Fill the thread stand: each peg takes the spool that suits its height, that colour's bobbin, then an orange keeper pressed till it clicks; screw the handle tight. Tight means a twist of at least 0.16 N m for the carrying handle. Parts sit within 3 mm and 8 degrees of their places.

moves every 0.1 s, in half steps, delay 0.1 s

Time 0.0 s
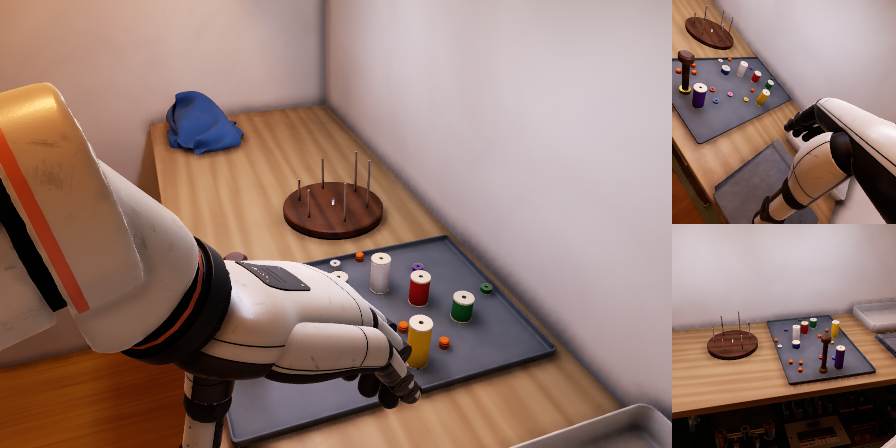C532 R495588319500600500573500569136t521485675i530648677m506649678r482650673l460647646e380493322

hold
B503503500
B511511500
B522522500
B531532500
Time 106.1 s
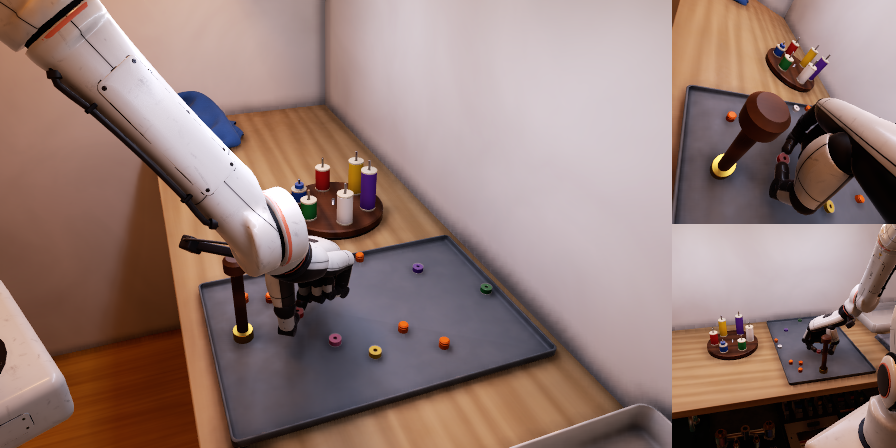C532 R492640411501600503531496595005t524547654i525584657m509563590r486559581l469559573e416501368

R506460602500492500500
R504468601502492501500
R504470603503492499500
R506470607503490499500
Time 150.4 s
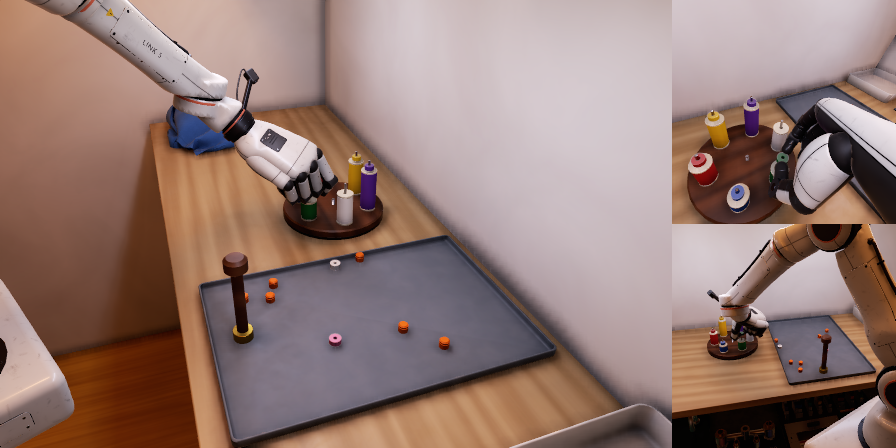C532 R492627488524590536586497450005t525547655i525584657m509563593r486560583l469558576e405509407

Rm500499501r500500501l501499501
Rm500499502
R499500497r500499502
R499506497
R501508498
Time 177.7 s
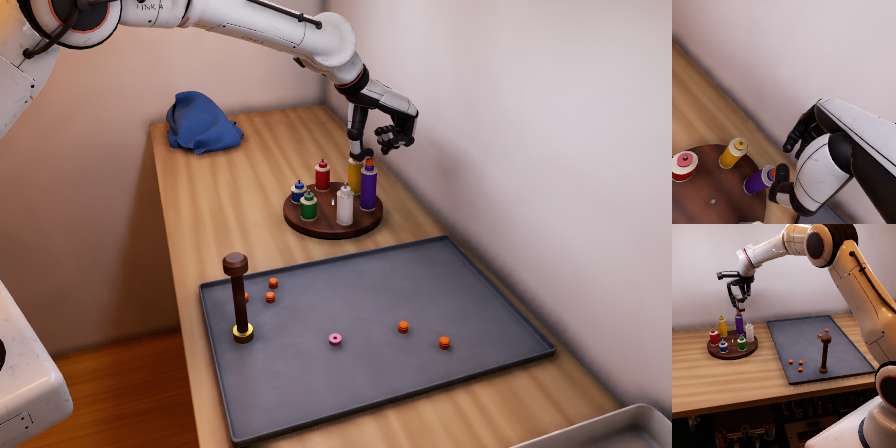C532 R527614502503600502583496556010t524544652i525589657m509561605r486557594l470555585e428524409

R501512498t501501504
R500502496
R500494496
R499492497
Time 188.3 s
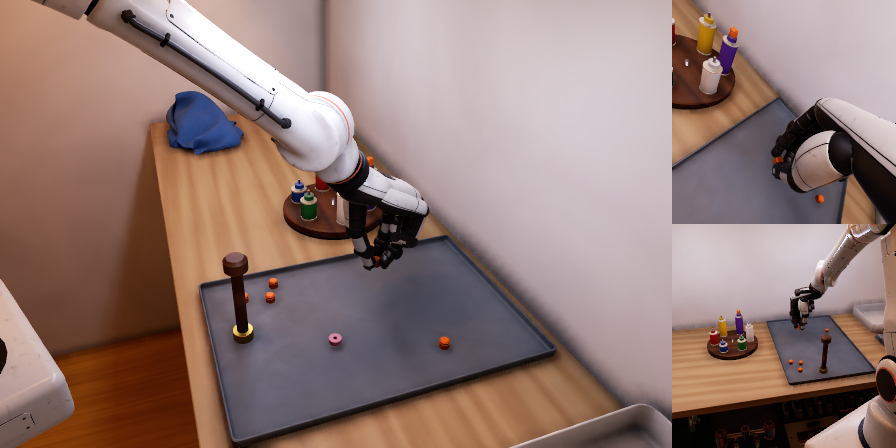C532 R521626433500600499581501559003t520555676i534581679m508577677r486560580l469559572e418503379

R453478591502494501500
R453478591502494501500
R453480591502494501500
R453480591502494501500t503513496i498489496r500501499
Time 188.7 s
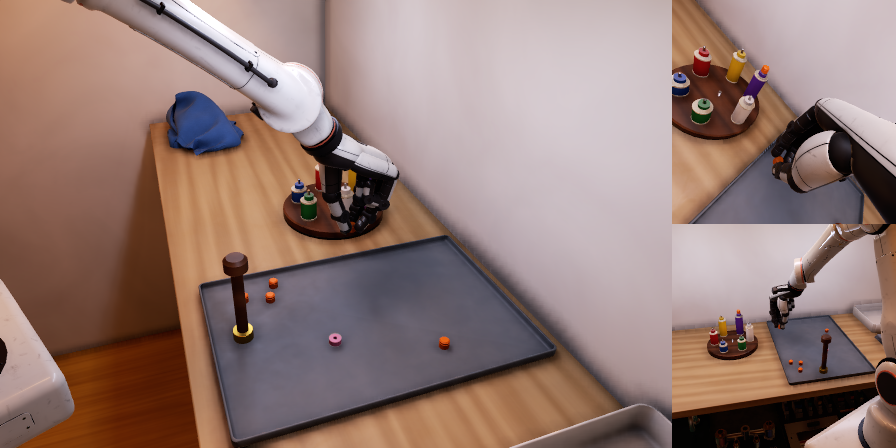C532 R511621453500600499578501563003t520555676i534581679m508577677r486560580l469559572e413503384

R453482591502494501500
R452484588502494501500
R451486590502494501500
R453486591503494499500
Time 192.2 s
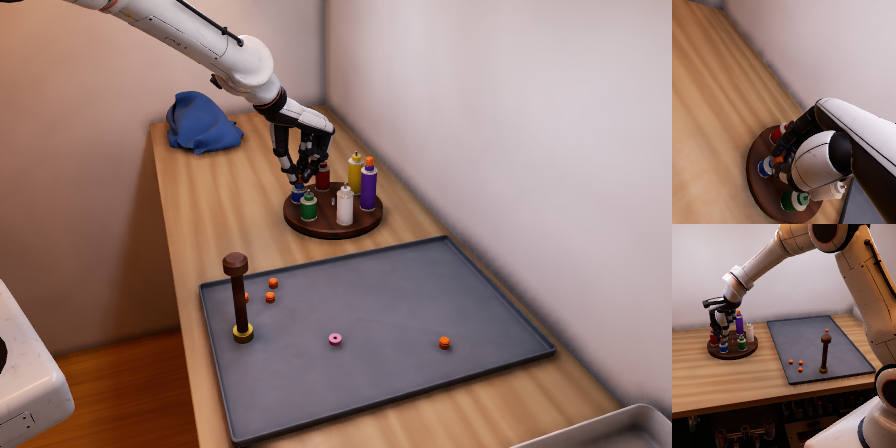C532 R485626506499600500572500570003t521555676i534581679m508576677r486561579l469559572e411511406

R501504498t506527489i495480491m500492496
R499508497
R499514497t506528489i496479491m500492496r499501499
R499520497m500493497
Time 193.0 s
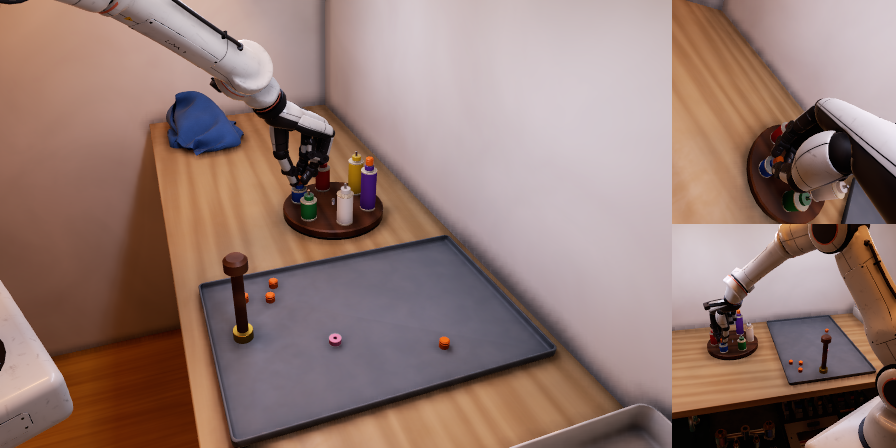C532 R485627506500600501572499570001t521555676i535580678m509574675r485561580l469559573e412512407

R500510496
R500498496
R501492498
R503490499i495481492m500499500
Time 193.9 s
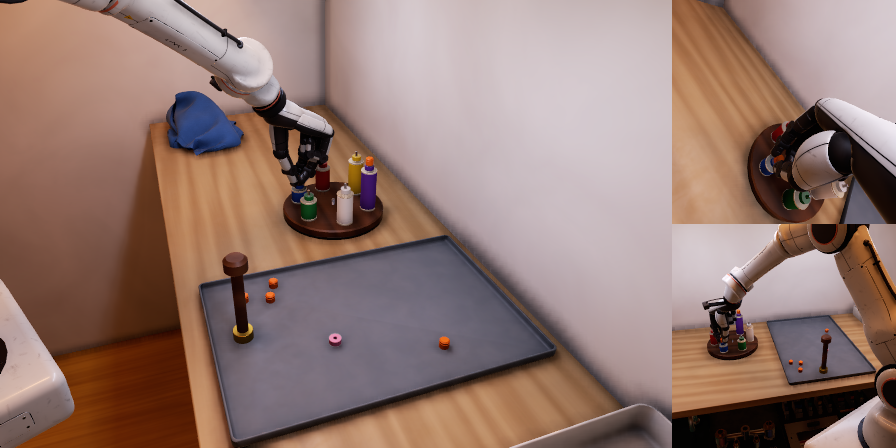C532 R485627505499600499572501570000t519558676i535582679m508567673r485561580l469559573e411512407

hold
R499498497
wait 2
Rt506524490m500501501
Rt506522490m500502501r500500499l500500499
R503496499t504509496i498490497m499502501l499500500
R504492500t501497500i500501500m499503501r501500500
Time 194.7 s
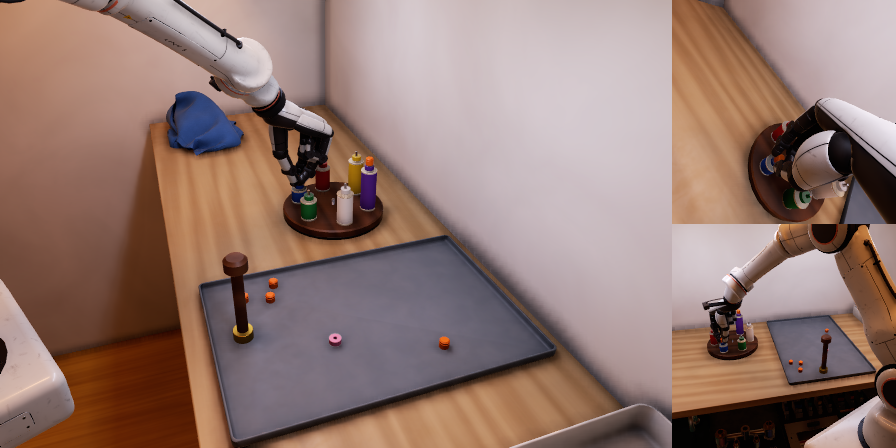C532 R485627505499600499572501569000t519558675i534582679m508568673r485561579l469559572e411511407

R505490498t502496499m499505501
Rt501496499i500502500m499506501
R501494498i500502500
Rt500498500i500503500m500503500r499500500
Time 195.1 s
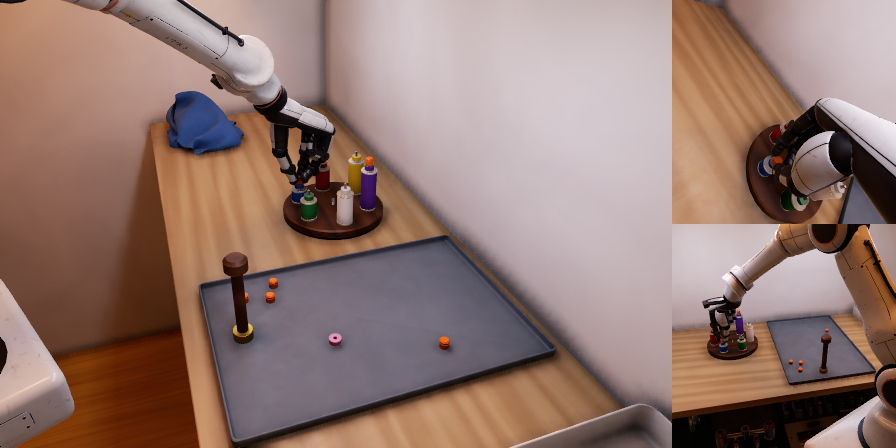C532 R485626505499600499572501570005t520553675i535584679m506573673r486561580l468559572e411511407

Rt501494501i499505499m501509502r500497504l502498505
Rt501494501i499502499m502511503r500497509l501499505
Rt501495502m502510504r500497509l501498505
Rr499499503l502497505
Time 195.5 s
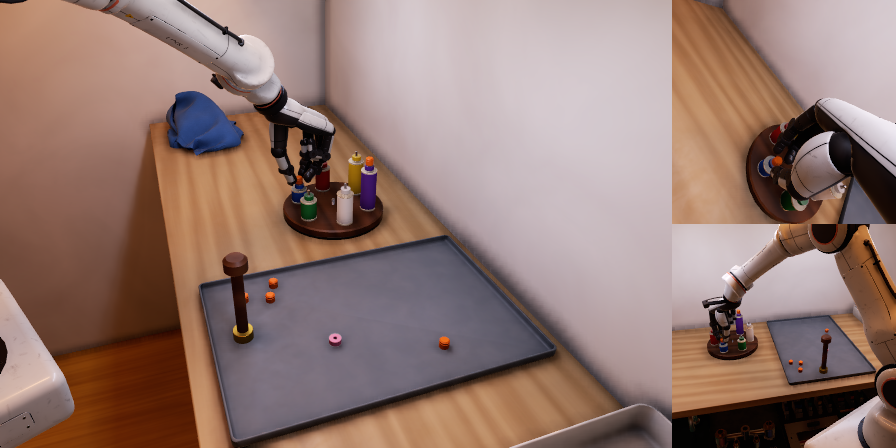C532 R485626506499600499572501570017t521547675i534588678m508583676r486558586l469558577e411511407

R500484496i500499500m501503502r500500503l501497505
R501460494r500500503l501499506
R515442474m501500500l500500503
R532442444r500500503l500500502
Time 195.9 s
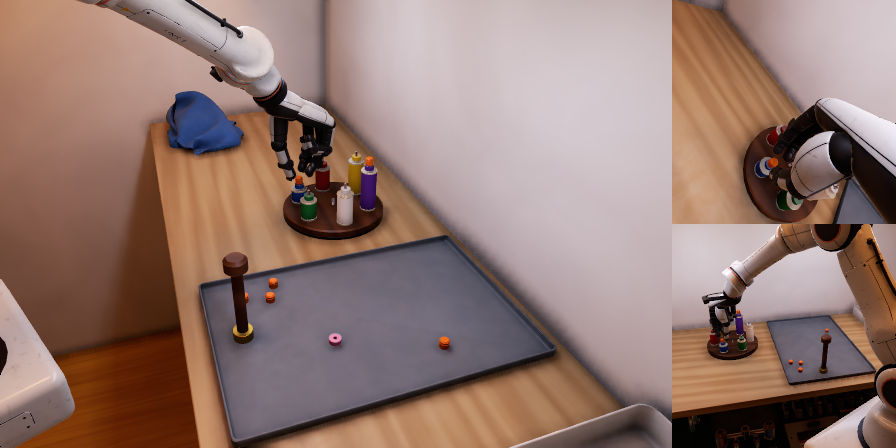C532 R486621505499600499572501570020t521546677i534587678m509587678r486557591l470555583e410510405

R548456419r500500503l500500501
R554476409
R556490405
R556498405500500500500
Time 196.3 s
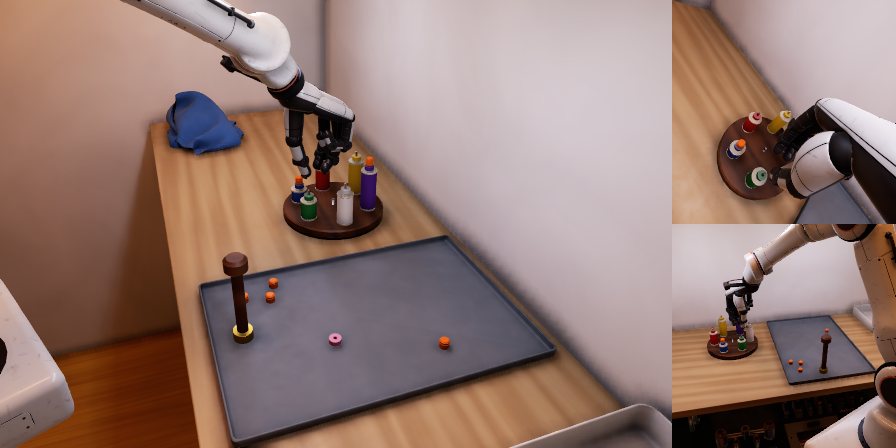C532 R496613488499600500572501570019t521546677i534587678m509586678r486557594l469555585e410505396

R553502406
R554506404
R555506407
R554510404
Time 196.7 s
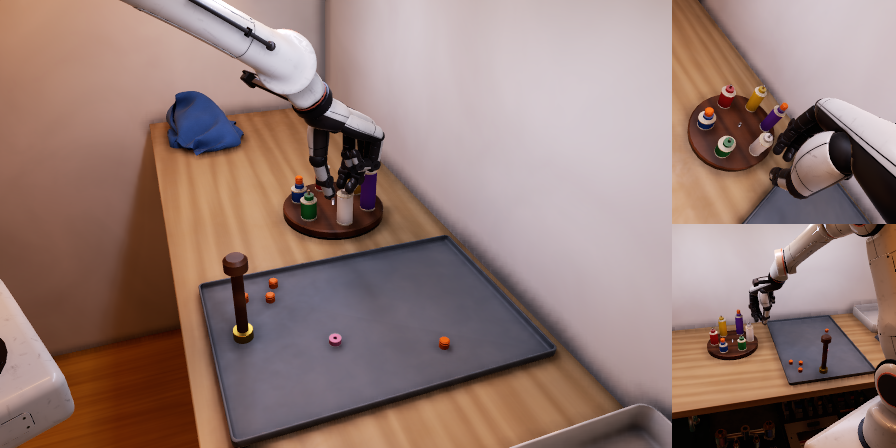C532 R508614467500600500572500570019t521546677i534587678m509586678r486557594l469555585e412503388

R553512406
R554514409
R554516409
R552514408
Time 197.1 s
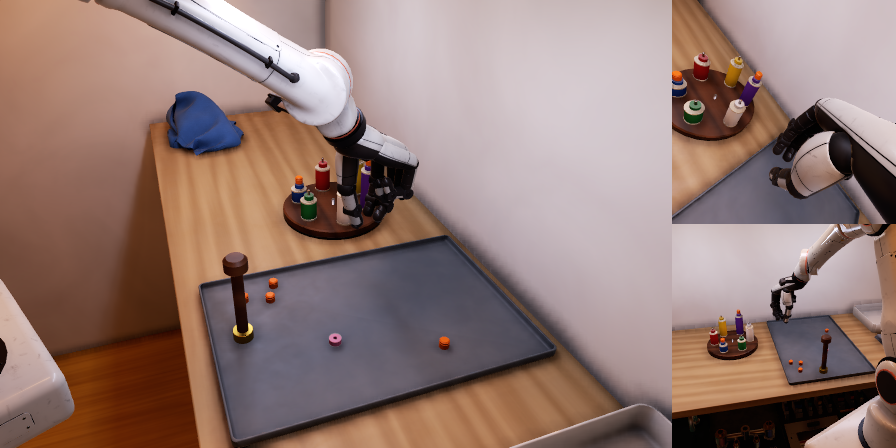C532 R520617447499600500572500570019t521546677i534587678m509586678r486557594l469555585e417504382

R552516408
R553518406
R552520408
R551520410
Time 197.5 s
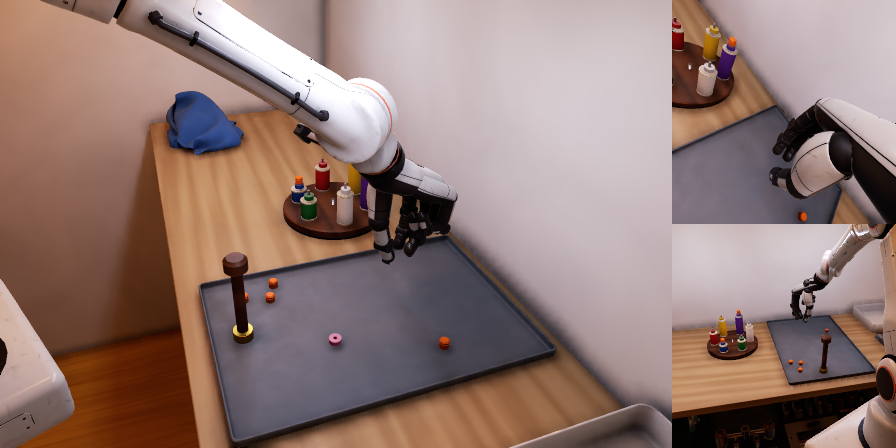C532 R532621427499600500572500570019t521546677i534587678m509586678r486557594l469555585e424507377

R551524410
R550528411
R545534420
R539538432
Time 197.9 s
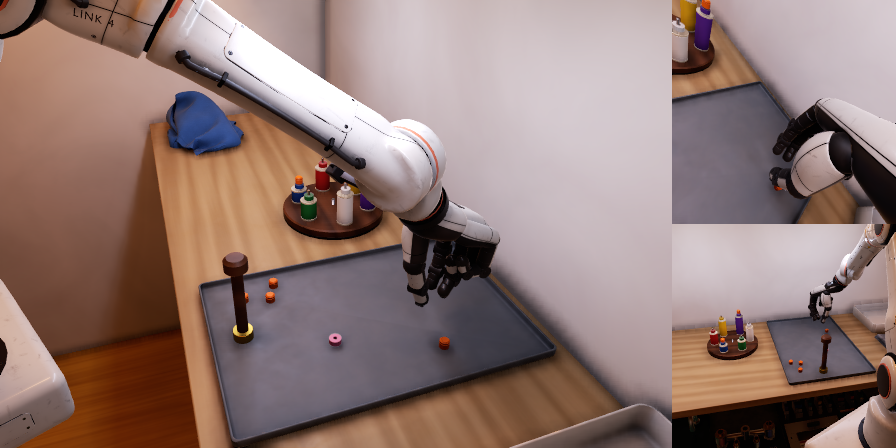C532 R544627407499600500572501570019t521546677i534587678m509586678r486557594l469555585e433512371

R523538456
R510534478
R500520496
R497506501
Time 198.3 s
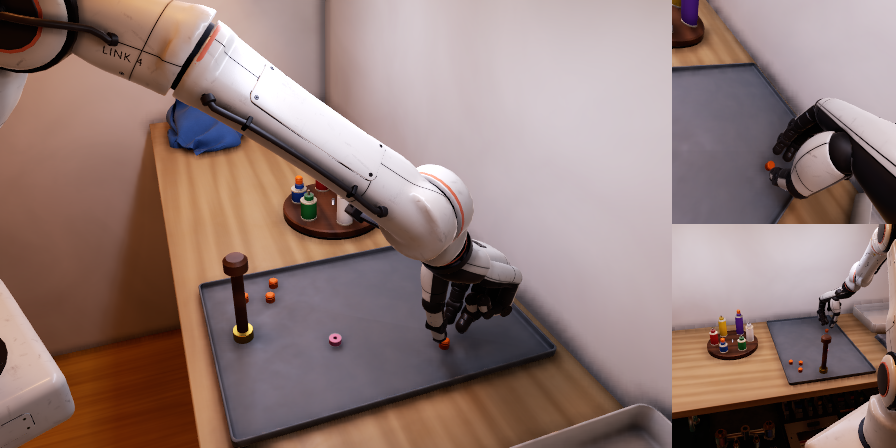C532 R548636399499600500572501570019t521546677i534587678m509586678r486557594l469555585e440517367

hold
hold
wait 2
R497498501
R495498504
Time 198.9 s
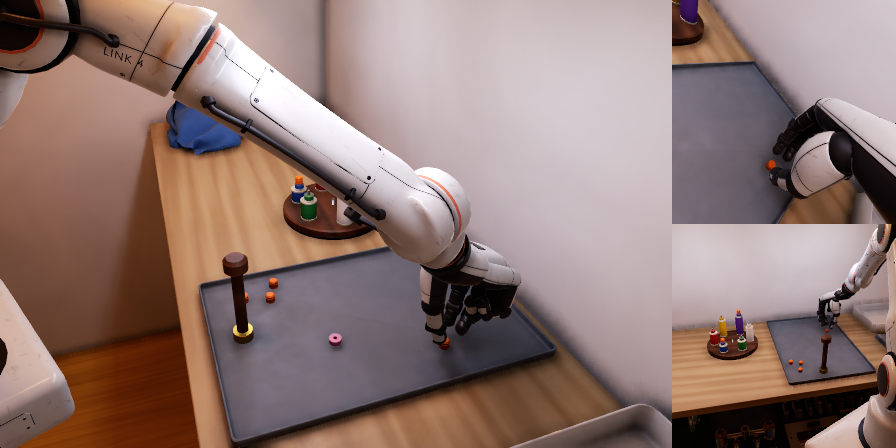C532 R548636399500600500572500570019t521546677i534587678m509586678r486557594l469555585e440518367

hold
hold
R497498498
hold
hold
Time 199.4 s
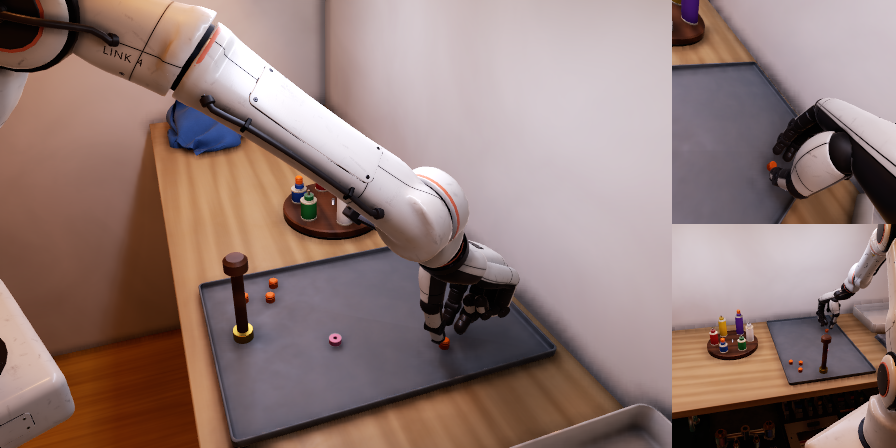C532 R548636400500600500572501570019t521546677i534587678m509586678r486557594l469555585e440517368

R498510499
R498522499
R497528501
R497524501
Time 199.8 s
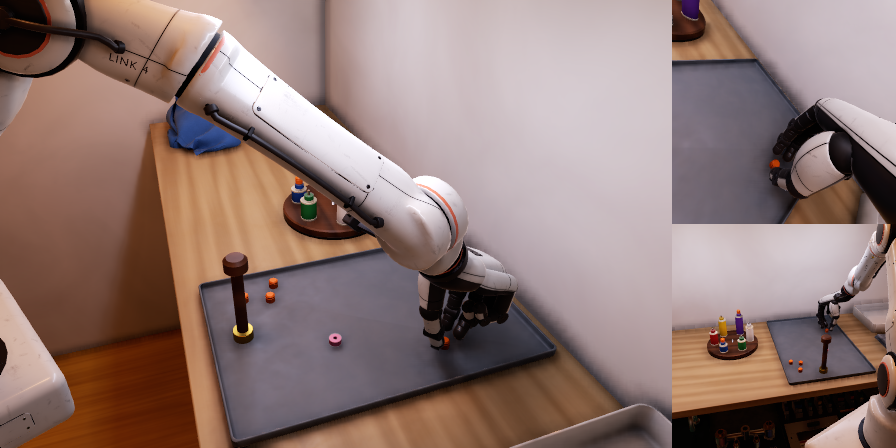C532 R548640400499600500572501570019t521546677i534587678m509586678r486557594l469555585e441519368

R497514501500500500500
hold
R497500498
hold
Rt500503500i500496500m499497500
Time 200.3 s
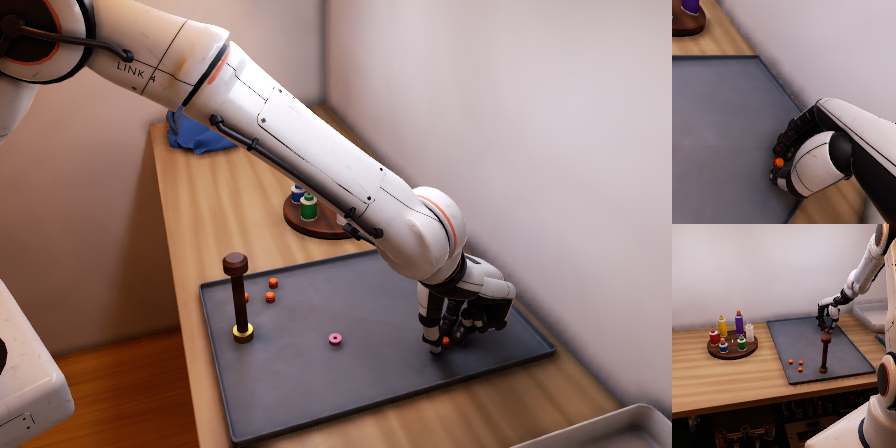C532 R548642400499600500572501570019t521546677i534587678m509586678r486557594l469555585e443520368

Rt500505500i500494500m499495500
Rt500505500i500494500m500495500
Rt500505500i500493500m500495500
Rt500505500i500493500m500495500
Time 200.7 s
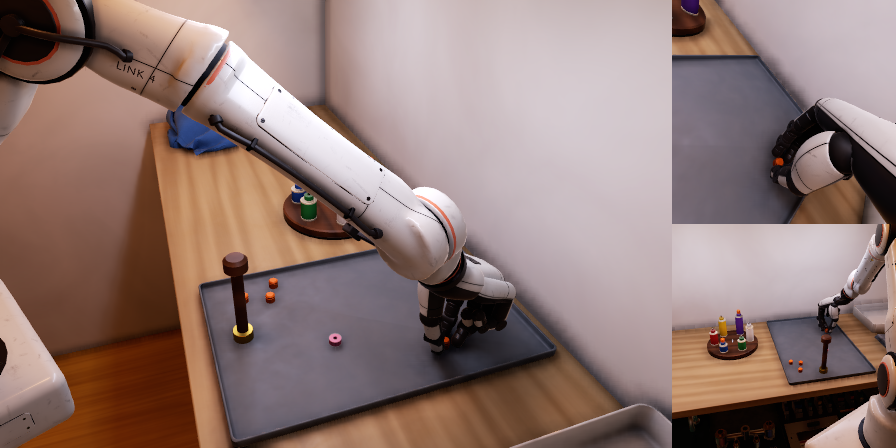C532 R548642400500600500572500570011t522550677i534582679m509582678r486557594l469555585e443520368

Rt500500499i500498499m500495500
Rm500498500
Rt501508498i499494498m500498499r500500499l501500499
Rt501515496i498491498m500497497r500500496l501501496
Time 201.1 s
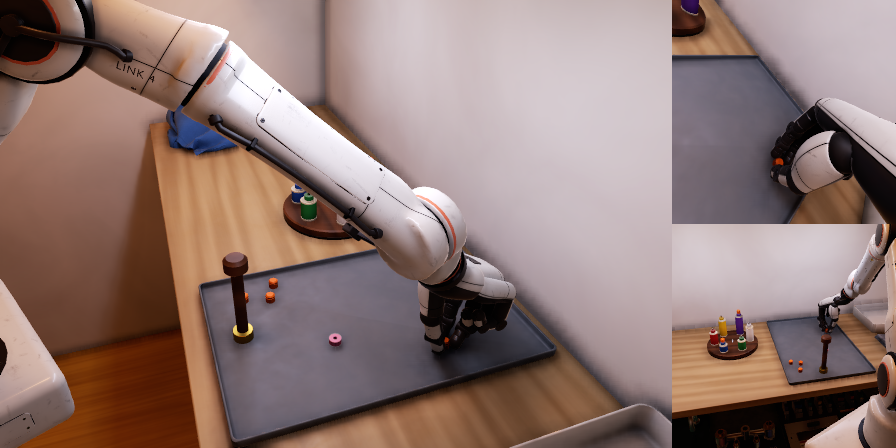C532 R548642400500600500572500570008t521550677i534579678m509578678r486557594l469555585e443520368

Rt501519495i498490497m500494497
Ri498490497r500500496l501501496
Rt502516495r500500496l501501496
Rm499493497r500500496
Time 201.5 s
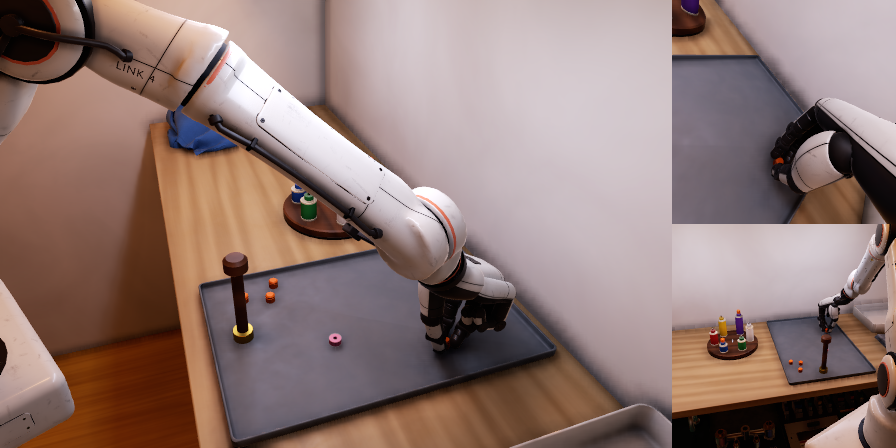C532 R548642400500600500572500570004t521553676i534578679m509578678r486557590l470556581e443520368

Rr500501496l500501497
Rr500501496l500501497
R497498501
R495478502r499501496l500501497
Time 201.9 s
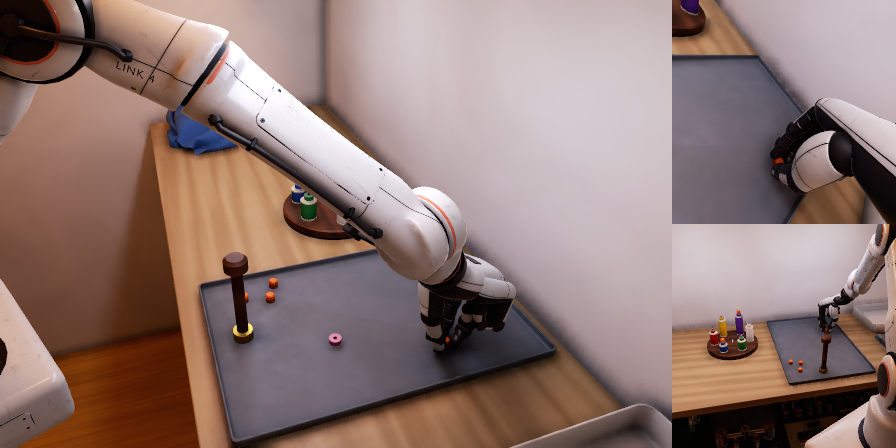C532 R548642400500600500572500570004t521553677i535577679m509578678r486558585l470557577e443520368

R491456508
R477440533
R460444558t503515495r500502498l500501498
R450452575
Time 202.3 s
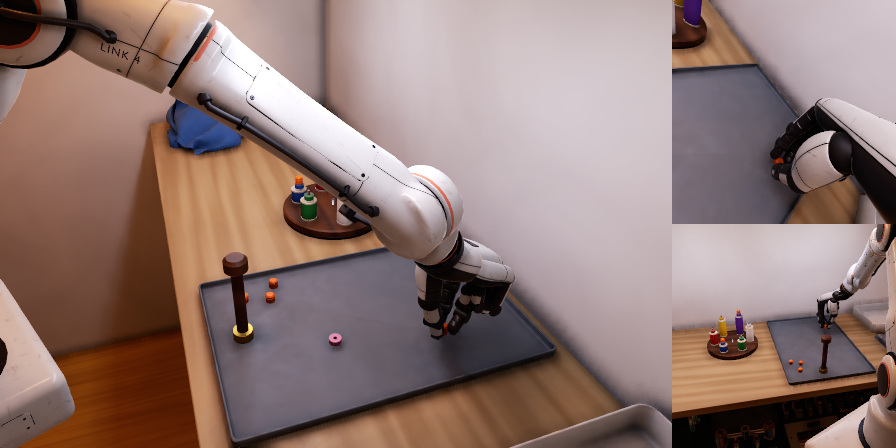C532 R546635403500600500572500570004t521553676i535578679m509578678r486558581l469559574e438516369

R446460580500498500500
R445464581500496500500
R446470580
R446472582
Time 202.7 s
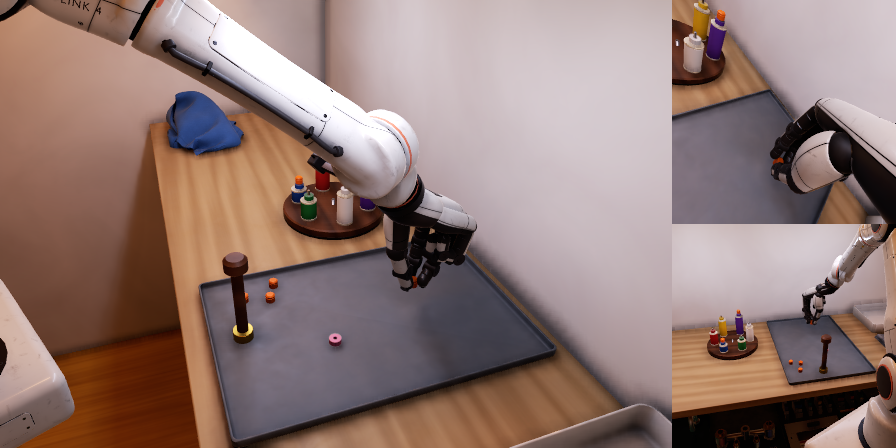C532 R535626420500600499571500570003t522553676i535578679m509578678r486560580l469559572e428509374

R446474580499498502500
R444474583501496503500
R444478583502496501500
R445478581
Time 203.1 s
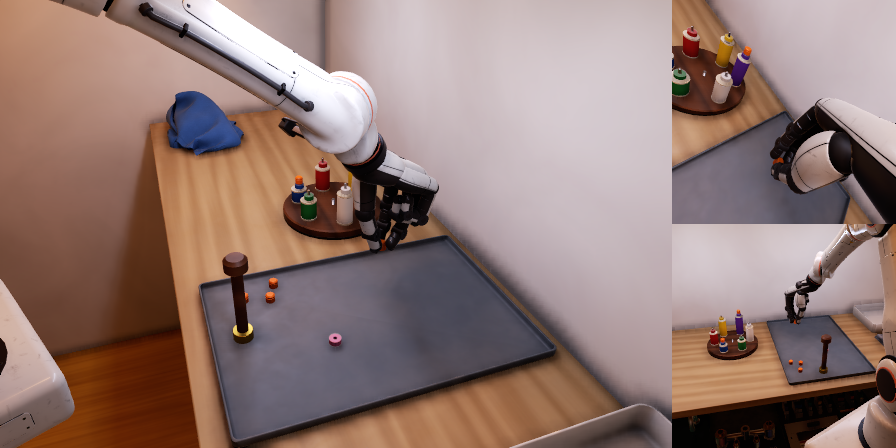C532 R523620438499600499570501571003t522553676i535578679m509578678r486560580l469559572e420505379

R445478581500498500500
R445480581500496500500
R445482581502496501500
R445484581i497490496r499501499
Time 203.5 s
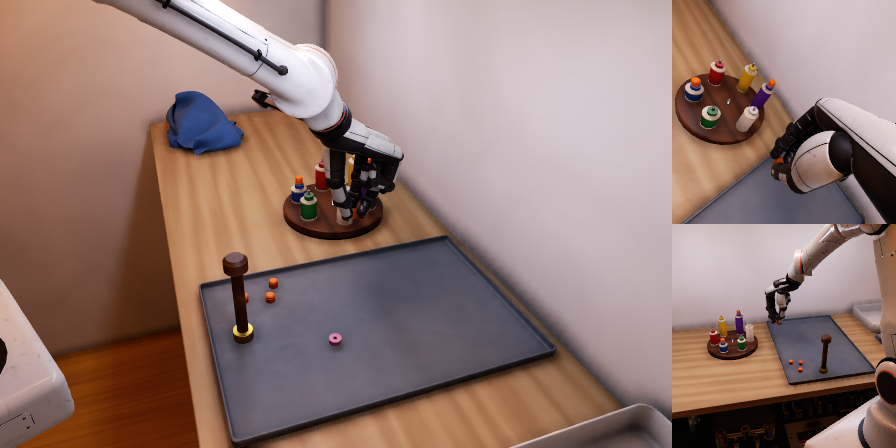C532 R512616457500600499569501573003t522553676i535578679m509578678r486560580l469559572e414503384

R444484583502498501500
R444488583
R446494580
R451506571503498499500
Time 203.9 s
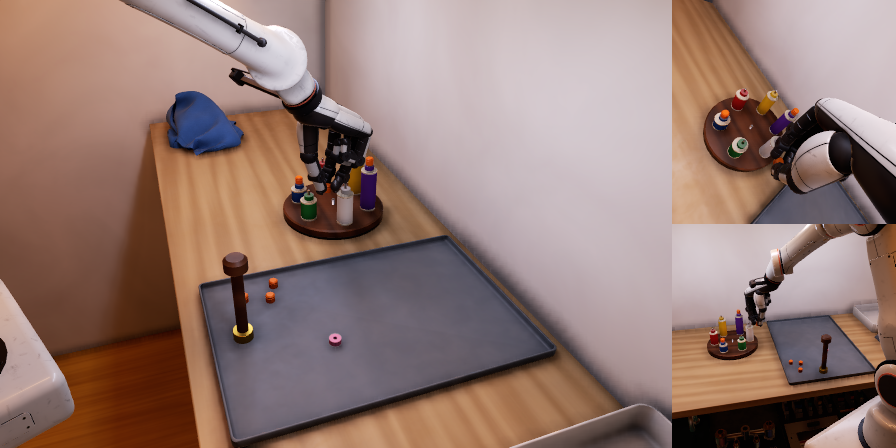C532 R500614475499600499568501574003t522553676i535578679m509578678r485561579l469559572e410503389

R460518558
R477526533502498501500
R491526511
R498516499
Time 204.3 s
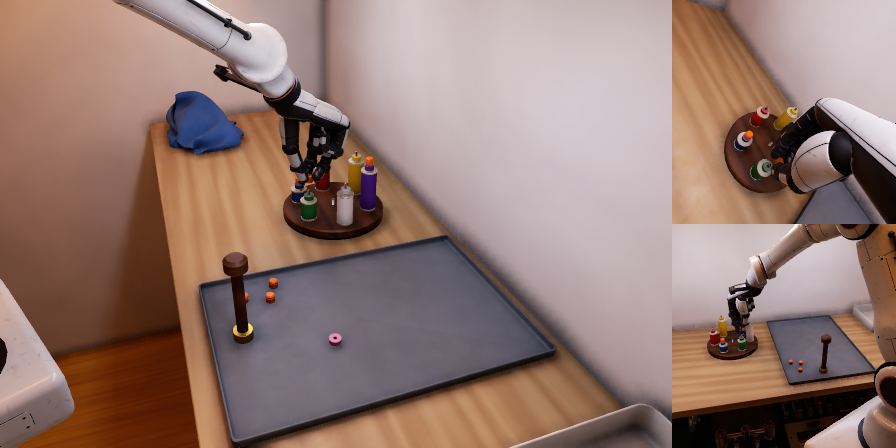C532 R491617488499600499567501574003t522553676i535578679m509578678r485561579l469559572e409505395

hold
hold
hold
hold
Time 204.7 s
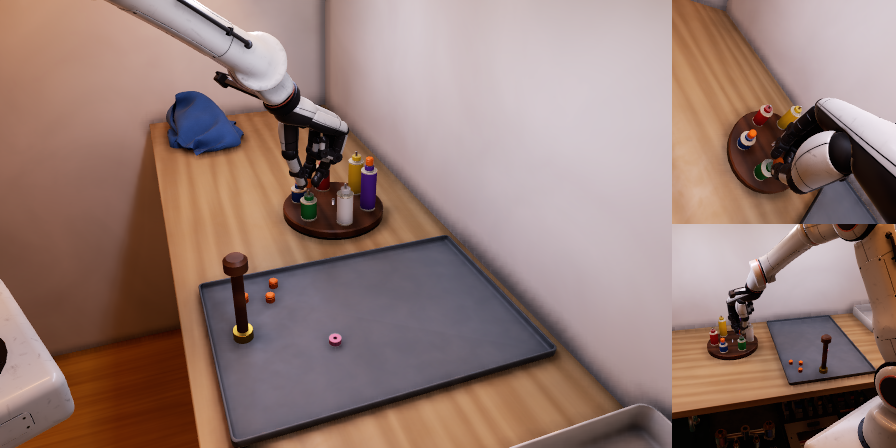C532 R491619488499600500567501575003t522553676i535578679m509578678r485561579l469559572e410505395

hold
R500498496
R503498495
hold
hold
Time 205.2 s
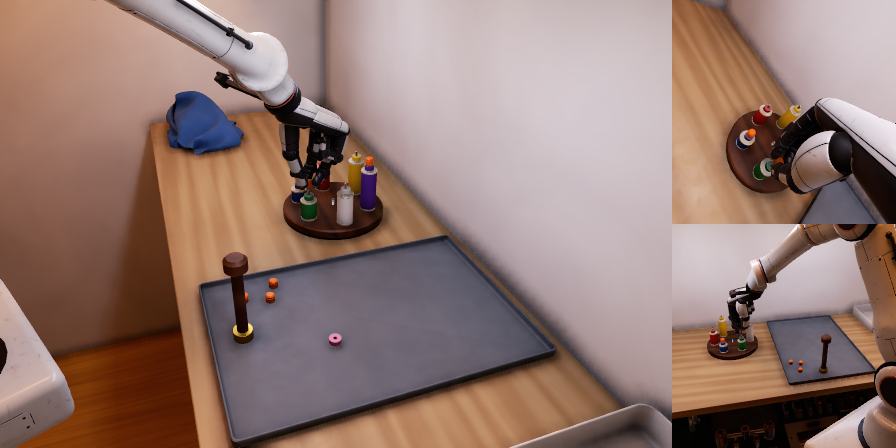C532 R492619488499600500567501575003t522553676i535578679m509578678r485561579l469559572e410505395

hold
R498500499
R498502499
R498506499
R498506499
R497506498
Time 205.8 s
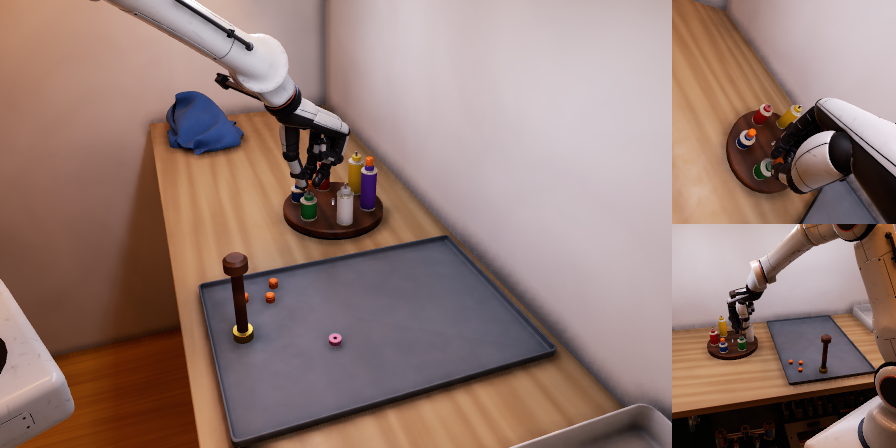C532 R492620488499600500567501575003t522553676i535578679m509578678r485561579l469559572e411505395

R498506496t501514496i497489496
R499508497
R501508498
R499508497498500499500
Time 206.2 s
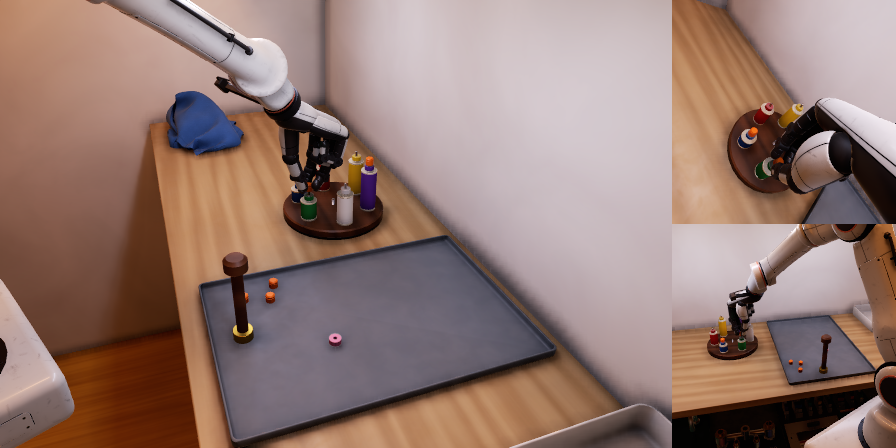C532 R491622488499600500567501575003t521553677i534578679m509577678r485561579l469559572e411506396

R499502497
hold
hold
R499502497t502523492i496486495m499491495r500500501l501500501
